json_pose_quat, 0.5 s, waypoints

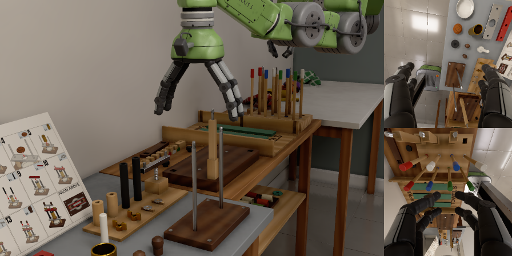R 486 -490 1084, -1 26 -97, -100 -5 0, 26, tips 18 -21 146, 18 21 147, -18 22 147, -18 -22 146. L 253 667 1109, 0 0 -100, 99 11 0, 126, tips 18 74 147, 18 -74 147, -18 -74 147, -18 74 147. Base. Camera -150 1404 1301, 48 -84 -26, -87 -49 -2
{"right": {"position": [0.486, -0.490, 1.084], "rotation": [0.092, -0.718, 0.684, 0.095], "gripper": 0.026, "thumb": [0.018, -0.021, 0.146], "index": [0.018, 0.021, 0.147], "middle": [-0.018, 0.022, 0.147], "ring": [-0.018, -0.022, 0.146]}, "left": {"position": [0.253, 0.667, 1.109], "rotation": [0.001, 0.665, 0.747, 0.000], "gripper": 0.126, "thumb": [0.018, 0.074, 0.147], "index": [0.018, -0.074, 0.147], "middle": [-0.018, -0.074, 0.147], "ring": [-0.018, 0.074, 0.147]}, "base": [0.000, 0.000, 0.000]}

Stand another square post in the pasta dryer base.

{"right": {"position": [0.472, -0.588, 1.059], "rotation": [0.094, -0.709, 0.692, 0.094], "gripper": 0.028, "thumb": [0.018, -0.022, 0.146], "index": [0.018, 0.022, 0.147], "ring": [-0.018, -0.021, 0.146]}, "left": {"position": [0.253, 0.666, 1.109]}}
